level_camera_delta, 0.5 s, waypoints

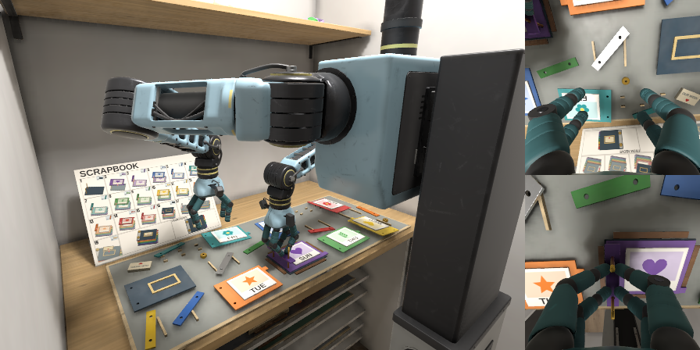R 45 442 726, 0 100 0, 81 0 59, 3, tips 19 -10 129, 19 10 130, -19 10 130, -19 -9 130. L -158 372 780, 0 100 0, -86 0 -51, 72, tips 19 44 131, 19 -44 131, -19 -44 131, -19 44 131. Base. Camera 501, 0 29 96, 100 1 0

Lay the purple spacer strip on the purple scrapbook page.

R501515500500500500497t500518490i500471482m500471481r500530481 L500500500500500500501t500500500i500499500m500499500r500501500 B500500500
